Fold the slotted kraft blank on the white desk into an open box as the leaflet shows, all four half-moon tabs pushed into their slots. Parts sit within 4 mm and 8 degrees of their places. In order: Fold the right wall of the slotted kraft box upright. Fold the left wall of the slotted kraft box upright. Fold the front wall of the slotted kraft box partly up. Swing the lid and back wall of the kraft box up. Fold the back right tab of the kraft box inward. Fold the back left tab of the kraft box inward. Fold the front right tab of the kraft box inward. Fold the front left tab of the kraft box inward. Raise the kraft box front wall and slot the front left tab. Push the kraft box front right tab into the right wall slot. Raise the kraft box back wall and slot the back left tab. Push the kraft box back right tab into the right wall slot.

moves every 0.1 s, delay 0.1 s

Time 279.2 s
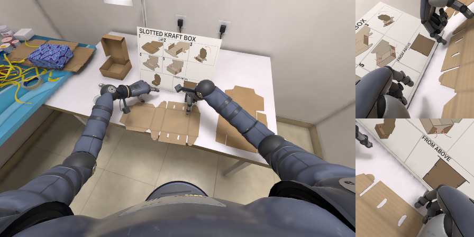C558 R511649363480597484495515599053t515499624i515590626m507544574r490540566l479539560e579612290 L462648378526590536418540459059t515503625i515402625m506456574r490460566l479461560e420616276 E495558

Ri500502500 Lt503505499
Rt500504500i500497499 L500501499
R499499502500500498500t500508496i500488487 L500493502t504506499
R498498504501500497500t500512489i500488485 L501485505500501500500t503505499
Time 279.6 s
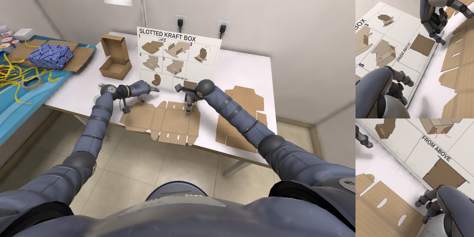C558 R512649363480597484495515599053t515500624i515592625m507544574r490540566l479539560e579612290 L462648378526590536418540459060t515504624i515402625m506456574r490460566l479461560e420616276 E495558

R497498504502499496500t501512485i501493488 L502483501498506503500t499500500
R496499504502499496500t500507497i501497502m500500499r500500499l500500499 L504489493495512507500t498497500
R495501505501500496500t499499497i500499496m500500501r499500500l500499500 L505493484494514508500t498496501
R494502505501500496500t500502497i500498498m500499500r500500499 L507497476494514508500
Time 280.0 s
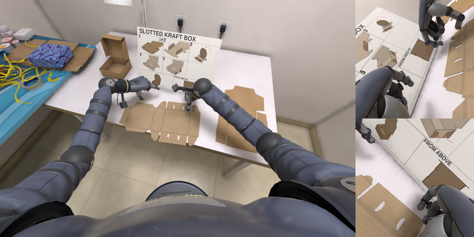C558 R511649365485598486495513599032t516515612i516579612m507544574r490540566l479540559e577611292 L463642378524592531412534466063t517507624i515402625m506456574r490460566l479461560e419612280 E495558

R494503505502500496500t500510494i501491496m500500498r500500498l500500498 L509500469494514508500t499499500
R494504504502500497500t500501499i500500499m499500500r501500500l501500500 L511502466494514508500
R494505504501500497500t500504500i501495498m500500499r500500499l501501499 L511506465493514509500
R494505504501499496500t500496497i499505498m500500502r500500501l500500501 L511508465493515509500
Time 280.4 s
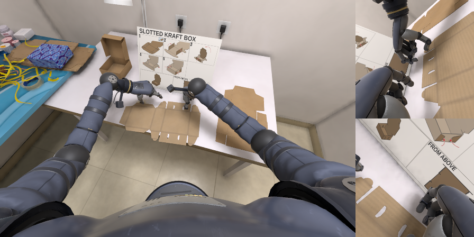C558 R508650367491599488495512599025t516519610i516575609m506544573r490540565l479539559e572610294 L467642363516597516403519485060t515505624i515402625m506456574r490460566l479461560e415611280 E495558

R494506503502499496500i500504499l500500501 L510510468493515508500
R495506503502500496500r500500501 L509512473494514508500
R496506502502500496500 L507514480494514508500
R498507501501500497500t500499500 L505515487494513508500
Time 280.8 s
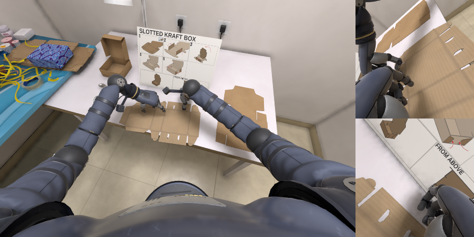C558 R506653368497599490495510599029t516516607i516578608m506544574r490540566l479539559e569610295 L470647350507600506400507504061t515505624i515402625m506456574r490460566l479461560e415611280 E495558

R499511499501500498500 L503517494496508505500
R499512497 L501517498
R499508495 L500511500
R499502494
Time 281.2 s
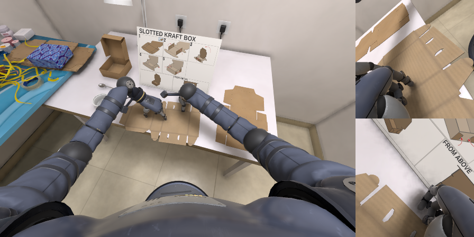C558 R505657368500600491495509600030t516516607i516578607m506544575r490540566l479539559e568611295 L471653347500600500401500516061t515505624i516402625m506456574r490460566l479461560e418610283 E495558

R499502493 Li499500500
R499502492499500500500 Lt500499501
hold
Ri500497500
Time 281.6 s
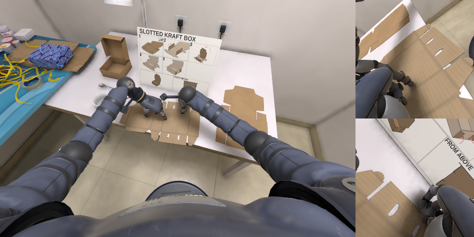C558 R505657366500600492496508600031t516516607i516581607m506544575r490540566l479539559e569612294 L471653347501600500401501516061t515505624i515402625m506456574r490460566l479461560e418610283 E495558

R500503499
Ri500495500 Lt500499500i499499500
R500502499i500494500
R500499498499499500500
R499495496i500493500 Li499499500
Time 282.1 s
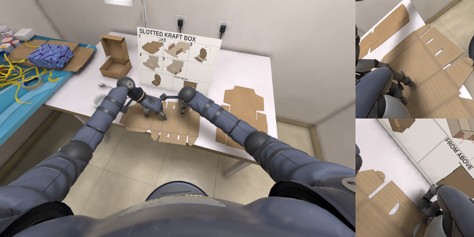C558 R505656365500600492495508600032t516516607i515582608m506544575r490540566l479539559e569612293 L471653347500600500401500516061t515505625i515402625m506456574r490460566l479461560e418610283 E495558

R498491496500499500500i501492499
R498488496i501491498
R497484493i501490498 Lt499498500
R497483489i501490497
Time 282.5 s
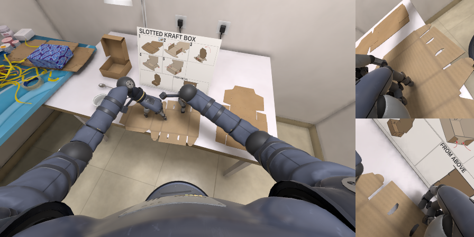C558 R505652364500600492495508600032t516516607i515582609m506544575r490540566l479539559e569612294 L471653347500600500401500517061t515505625i515402626m506456574r490460566l479461560e418610283 E495558

R496485483
R495488478i501491498e505501497
R495495475e505503495
R495502473i500497500
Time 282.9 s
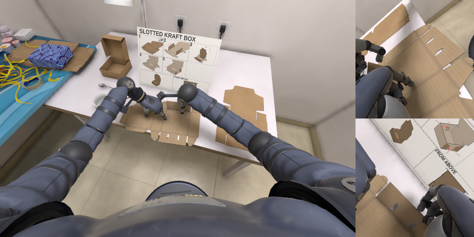C558 R503645357500600493495507600027t516516607i517573606m506544575r490540566l479539559e571612293 L471653347500600500401500516061t515505624i515402626m506456574r490460566l479461560e418610283 E495558

R496507473501500500500i499500501
R496511475503500500500i499502501
R497514478504500500500i499503501
R497517482504499500500i499503500
